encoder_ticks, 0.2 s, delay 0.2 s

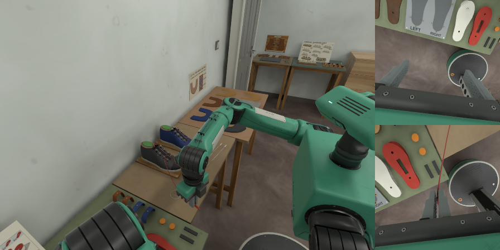R joints 106 -9 -88 78 106 -92 109, 478 208 214, 0 0 -100, -35 -94 0, 5. L joints 165 70 -139 95 113 -112 19, 455 534 367, 0 0 -100, 0 -100 0, 110. Torso joints 534. Base. Camera 314 599 817, 35 -76 -54, -91 -41 -2
3258,1940,1042,2941,3252,1002,3284,5,3924,2846,467,3124,3330,776,2261,110,534,0,0,2048

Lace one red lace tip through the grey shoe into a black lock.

3232,1998,1030,2902,3196,965,2971,0,3925,2847,467,3124,3330,775,2261,110,534,0,0,2048
